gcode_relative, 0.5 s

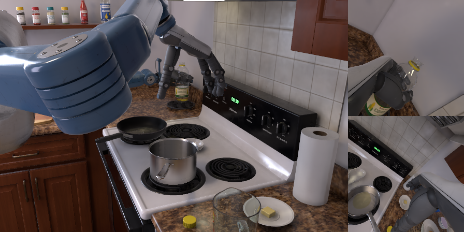R 607 -286 375, 0 0 -100, 100 0 0, 136, tips 21 -16 175, 30 148 177, 6 149 178, -18 150 173, -40 147 146. L 1033 654 175, 88 -42 -23, -44 -90 0, 13, tips 22 -41 173, 29 -79 175, 7 -71 176, -18 -85 172, -39 -103 155. Camera 240 -1120 615, 34 88 -33, 93 -36 0

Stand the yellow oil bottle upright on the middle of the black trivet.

T2 G91 G1 X-2.1 Y1.5 Z-20.1 A-0.1 B0.1 C0.0 S0.4
